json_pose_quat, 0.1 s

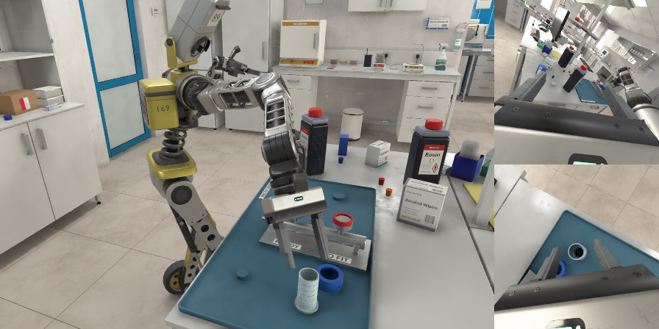R 28 -874 129, -2 -57 -82, -100 3 0, 62. L 363 104 325, 34 -94 -7, -87 -34 35, 110. Camera -270 -1272 532, 37 83 -41, 91 -41 -1
{"right": {"position": [0.028, -0.874, 0.129], "rotation": [0.215, 0.663, -0.686, 0.207], "gripper": 0.062}, "left": {"position": [0.363, 0.104, 0.325], "rotation": [0.485, 0.663, -0.309, 0.480], "gripper": 0.110}}

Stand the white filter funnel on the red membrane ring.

{"right": {"position": [0.028, -0.874, 0.123], "rotation": [0.216, 0.663, -0.686, 0.210]}, "left": {"rotation": [0.484, 0.663, -0.308, 0.480]}}
